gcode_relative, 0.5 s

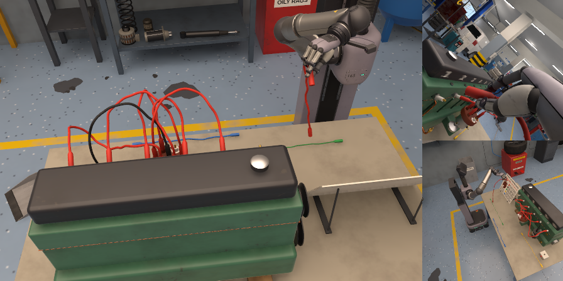R 519 -355 478, 31 -48 -82, 42 -71 57, 0, tips 19 33 105, 19 55 107, 5 28 62, -8 28 83. Base. Camera 1334 -678 1102, -69 4 -72, 10 99 -4

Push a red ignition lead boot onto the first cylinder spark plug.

G91 G1 X23.7 Y-62.7 Z-56.5
